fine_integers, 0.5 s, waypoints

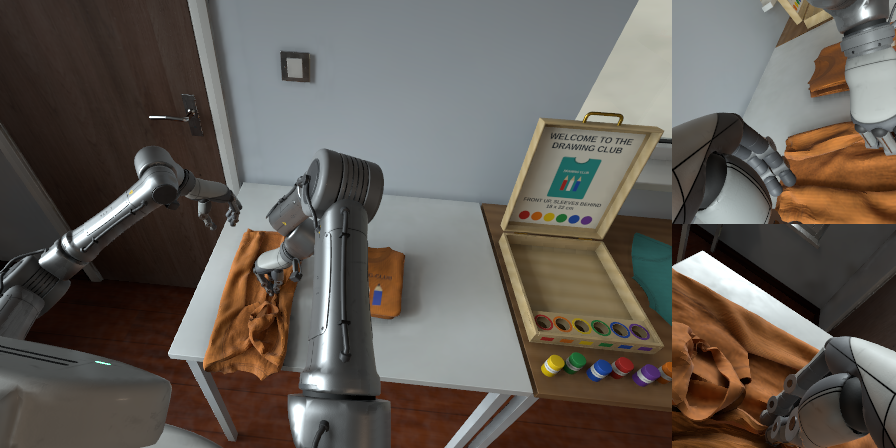R 609 -6 23, 0 -7 -100, 10 99 -7, 0, tips 17 44 136, 30 53 135, 9 57 138, -11 52 131. L 696 146 164, 0 0 -100, -60 80 0, 32, tips 15 -26 134, 25 -75 136, 6 -75 135, -11 -75 132. Base. Camera 25 -223 863, 71 7 -70, 13 -99 4
60877,-607,2323,-1534,-31353,1110,0,1738,4445,13580,2955,5300,13524,864,5665,13751,-1120,5163,13120,69562,14588,16373,-9926,29793,-24,3250,1453,-2617,13436,2454,-7521,13584,635,-7453,13519,-1128,-7539,13165,0,0,0

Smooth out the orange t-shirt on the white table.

60874,-592,3898,-1611,-31150,2493,0,2208,8078,11901,2054,3802,12819,545,4153,12938,-1121,5175,13086,69563,14595,16373,-9925,29787,-7,3233,1461,-2565,13416,2456,-7516,13586,637,-7447,13522,-1125,-7465,13162,-15,10,2
